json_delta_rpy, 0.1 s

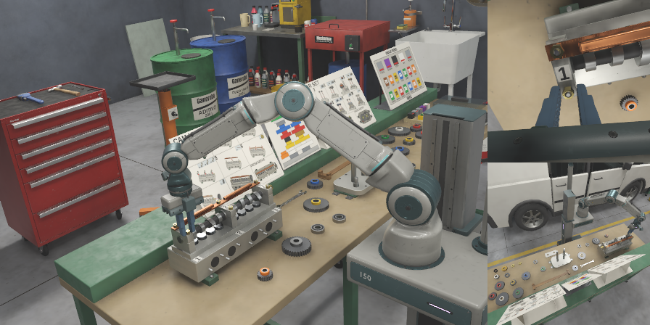R 387 -520 180, -1 1 -100, -99 11 1, 20. Base. Camera 1106 508 906, -63 -67 -40, -70 71 -9

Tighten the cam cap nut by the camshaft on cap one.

{"arm": {"rotation": {"roll": 0.0, "pitch": 0.1, "yaw": 6.3}}}
